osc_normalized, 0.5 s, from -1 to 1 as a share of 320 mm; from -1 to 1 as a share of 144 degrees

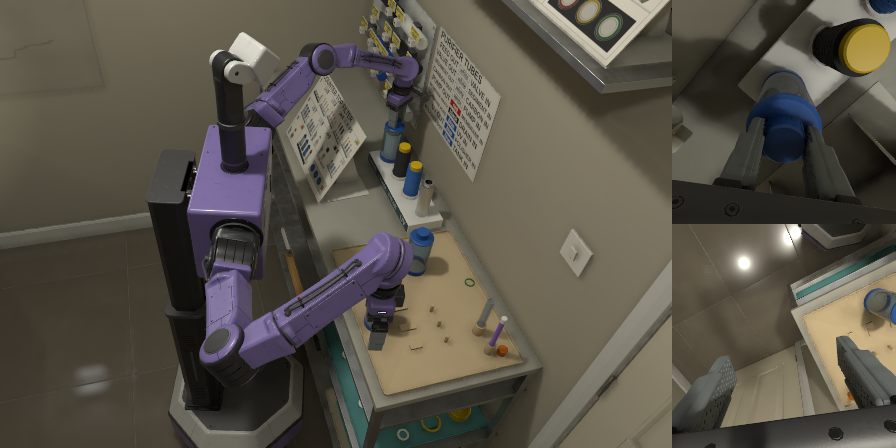R 380 -409 400, 0 0 -100, 0 100 0, 94. L 534 581 207, 0 0 -100, -63 -78 0, 37. Base. Camera 230 -1068 1366, 5 70 -72, 100 -1 7

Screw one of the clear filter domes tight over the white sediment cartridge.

[0.000, 0.000, 0.000, 0.000, 0.000, 0.000, -1.00, 0.002, -0.002, 0.000, 0.000, 0.000, -0.431, 0.42, 0.000, 0.000, 0.000]
